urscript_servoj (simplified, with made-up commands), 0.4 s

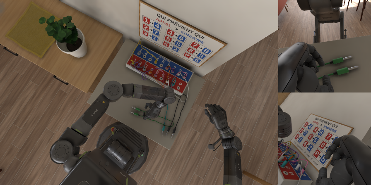R joints 99 46 -123 70 38 52 56, 611 -174 197, 33 72 -60, 25 55 80, 10, tips 17 29 106, 18 65 108, 6 43 74, -10 41 66, -21 39 60. L joints 83 8 -100 63 119 -105 -91, 393 68 42, -19 42 -89, 91 40 0, 11, tips 17 -28 106, 18 -66 108, 6 -44 74, -10 -40 66, -22 -39 60. Torso joints 272. Base. Camera 339 71 1050, 12 10 -99, 64 -77 0
right: servoj([1.7193, 0.8035, -2.1520, 1.2138, 0.6554, 0.9022, 0.9712])
right: rq_move(227)
right: set_thumb([0.017, 0.029, 0.106])
right: set_index([0.018, 0.065, 0.108])
right: set_middle([0.006, 0.043, 0.074])
right: set_ring([-0.010, 0.041, 0.066])
right: set_little([-0.021, 0.039, 0.060])
left: servoj([1.4495, 0.1414, -1.7471, 1.0921, 2.0836, -1.8401, -1.5872])
left: rq_move(225)
left: set_thumb([0.017, -0.028, 0.106])
left: set_index([0.018, -0.066, 0.108])
left: set_middle([0.006, -0.044, 0.074])
left: set_ring([-0.010, -0.040, 0.066])
left: set_little([-0.022, -0.039, 0.060])
set_torso([0.272])
set_base([0.000, 0.000, 0.0000])

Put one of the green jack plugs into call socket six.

right: set_index([0.017, 0.065, 0.108])
right: set_ring([-0.010, 0.041, 0.065])
right: set_little([-0.022, 0.039, 0.059])
left: servoj([1.4365, 0.0983, -1.7747, 1.0526, 2.0553, -1.8816, -1.6163])
left: rq_move(226)
left: set_thumb([0.018, -0.028, 0.106])
left: set_little([-0.021, -0.039, 0.059])
set_base([0.000, 0.000, -0.0001])
